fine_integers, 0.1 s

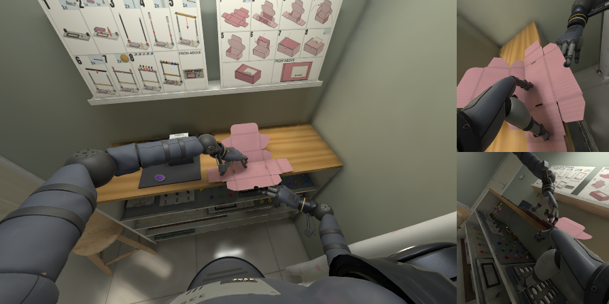R 403 -240 741, 42 52 -74, 47 58 67, 96, tips 15 -12 123, 24 106 124, 7 107 125, -10 40 66, -22 39 60. L 521 -98 843, 0 0 -100, -26 96 0, 96, tips 15 12 123, 23 -104 125, 6 -106 126, -10 -40 66, -21 -39 60. Base. Head -9 49. Camera 128 -12 1421, 65 -10 -75, -15 -99 0
40317,-24004,74071,9119,25770,9884,9600,1516,-1225,12301,2351,10603,12390,660,10654,12520,-1014,4007,6603,-2152,3924,5951,52123,-9763,84264,-4169,31100,-36,9600,1527,1249,12293,2335,-10437,12477,616,-10616,12574,-959,-4038,6628,-2138,-3900,6003,0,0,0,-1518,8517

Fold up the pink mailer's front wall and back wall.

40276,-24050,74102,9126,25761,9870,9600,1485,-1252,12235,2348,10586,12396,654,10641,12523,-1012,3971,6590,-2123,3925,5933,52233,-9783,82752,-4092,31088,-13,9600,1521,1254,12321,2336,-10543,12450,640,-10566,12545,-959,-4039,6632,-2095,-3893,5966,4,0,0,-1496,8502
